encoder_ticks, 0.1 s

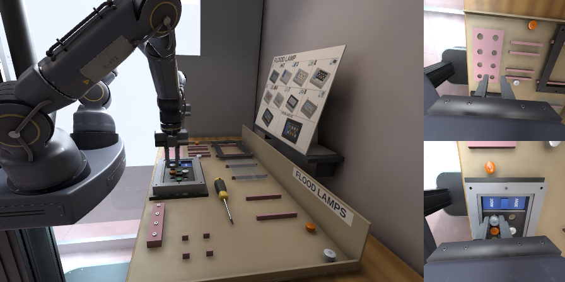R joints -19 55 26 110 -55 47 -10, 344 45 56, 0 0 -100, 100 9 0, 21. L joints 14 19 11 122 -35 43 -67, 367 253 119, 0 0 -100, 100 0 0, 26. Torso joints 529. Base. Camera 369 -672 365, 15 94 -30, 99 -15 2
1832,2675,2339,3296,1427,2585,1933,21,2210,2268,2171,3436,1644,2541,1285,26,529,0,0,2048

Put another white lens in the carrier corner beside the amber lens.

1831,2683,2332,3295,1420,2577,1937,18,2210,2268,2171,3436,1644,2541,1285,26,529,0,0,2048
